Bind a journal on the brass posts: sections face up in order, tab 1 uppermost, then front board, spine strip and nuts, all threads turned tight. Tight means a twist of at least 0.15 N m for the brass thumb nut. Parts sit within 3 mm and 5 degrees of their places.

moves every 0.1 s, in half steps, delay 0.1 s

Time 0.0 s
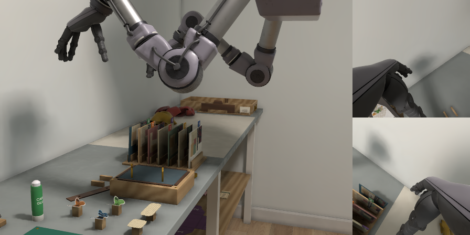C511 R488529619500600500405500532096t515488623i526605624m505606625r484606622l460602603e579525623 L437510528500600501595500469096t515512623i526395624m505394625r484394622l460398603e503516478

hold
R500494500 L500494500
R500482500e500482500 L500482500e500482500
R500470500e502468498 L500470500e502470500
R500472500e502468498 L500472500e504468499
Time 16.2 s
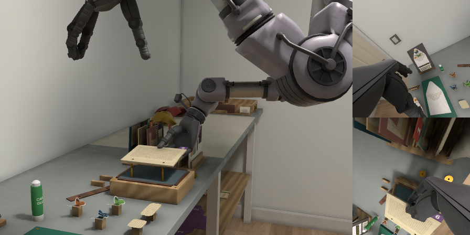C511 R489576530435519426497596527000t516541623i521554625m505552625r489550621l471549608e601524540 L472505423500600501600500497096t515512623i526395624m505394625r484394622l460398603e549510393

R501516496500500500500
R500514498504500499500
R500510500507500497500t505534481i498477488m500490495l499500500
R498506500507500497500
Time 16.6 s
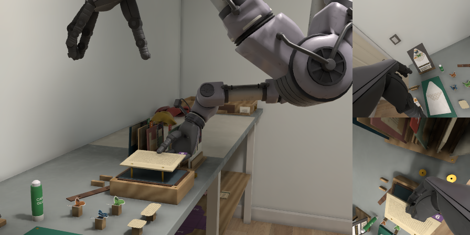C511 R489579529435518426496596527000t516541623i521554625m505552625r489550621l471549608e600525538 L471505423500600501600500497096t515512623i526395624m505394625r484394622l460398603e549510393

hold
hold
hold
R501502496511500496500t502519493i499488495m500495498r500498499
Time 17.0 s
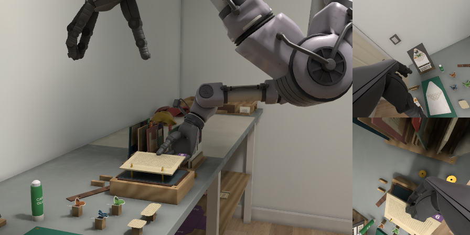C511 R489581529435522427498595530000t516540623i521554625m505552625r489550621l471549608e599525537 L471505423500600501600500497096t515512623i526395624m505394625r484394622l460398603e549510393

R499504494522500492500t501500500i500499500m500499500r500499500
R497502495518498489500t500499500i500501500m500501500r500501500l500501500
R496500499511496484500r500501500
R496500501509492471500t500501499i500501499m500501499r500502500l500502500
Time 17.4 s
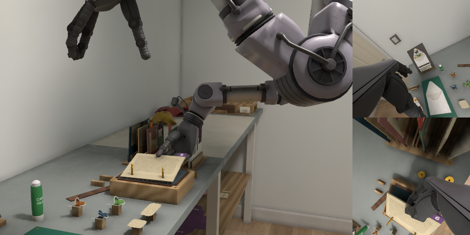C511 R489582528437531429501592539000t516538624i521554626m505552626r489550622l471549608e597525532 L471505423500600501600500497096t515512623i526395624m505394625r484394622l460398603e549510393

R494500499513488460500t500500499i500501499m500501499l500502500
R496500501516488458500t500496500i501505500m500506500r500505500l499502500
R497500506517490462500t499491500i501510500m500510500r499511500l497513501
R504504513517494473500t499489500m500510500r499511500l497513501
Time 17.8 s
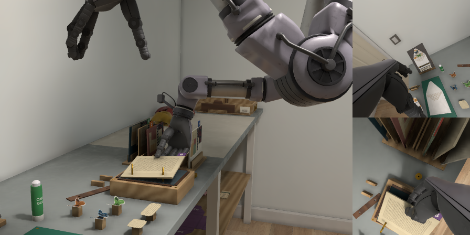C511 R488582528453553429522585549004t516537623i521557625m505555625r489553622l471552609e586525530 L471504423500600501600500497096t515512623i526395624m505394625r484394622l460398603e549510393

R504504521515498484500t499494500m500506500r499509500l498509500
R511508530510498492500i500501500l499505500
R512504537507498495500t500501501
R512494537506494499500
